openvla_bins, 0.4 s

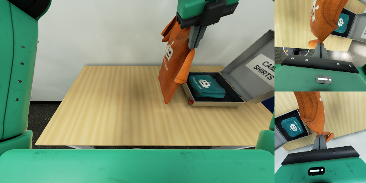R 196 -347 425, -1 68 73, -99 -11 9, 3. L 178 -151 289, 26 44 86, 96 -19 -19, 2. Base. Head 0 50. Camera 580, 0 -64 -77

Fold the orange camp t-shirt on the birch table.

146 131 135 138 115 109 0 150 125 124 114 142 126 0 128 128 128 128 128
